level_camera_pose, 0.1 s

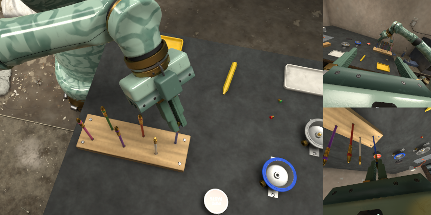R 29 486 184, 36 81 -47, 79 0 61, 7. L 151 386 624, -18 10 -98, -98 -6 18, 110. Camera 627, 0 92 40, 100 0 0
R507622296536581453579500561007 L538596406482510402402494518110

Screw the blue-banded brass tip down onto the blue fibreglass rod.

R508622296509581442599499514004 L538597406482510402402494518110
